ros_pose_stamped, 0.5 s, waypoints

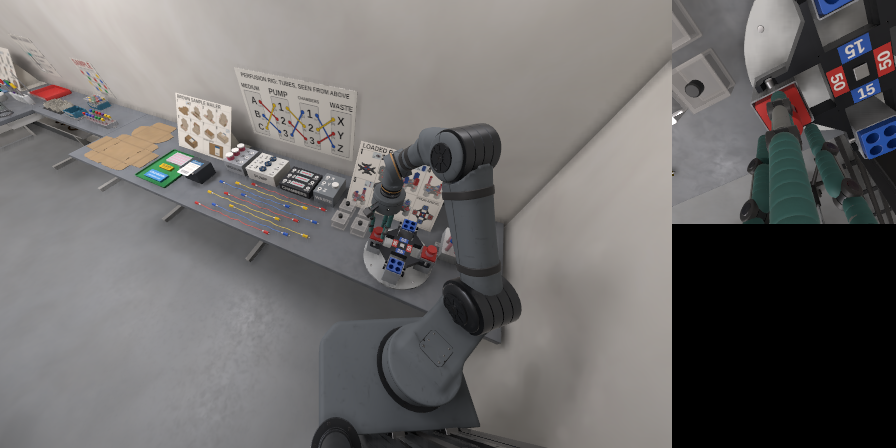R 511 -23 941, -2 2 -100, -20 -98 -2, 44. Base. Camera 15 165 1632, 61 -3 -79, -5 -100 0
pose: {position: {x: 0.5111, y: -0.0233, z: 0.9410}, orientation: {x: -0.995, y: 0.103, z: 0.011, w: 0.011}}
gripper: {position: 0.0442}
base: {forward: 0.0000, left: 0.0000, turn_left: 0.000}

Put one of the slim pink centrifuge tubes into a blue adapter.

pose: {position: {x: 0.5067, y: -0.0453, z: 1.0008}, orientation: {x: -0.994, y: 0.111, z: 0.010, w: 0.011}}
gripper: {position: 0.0441}
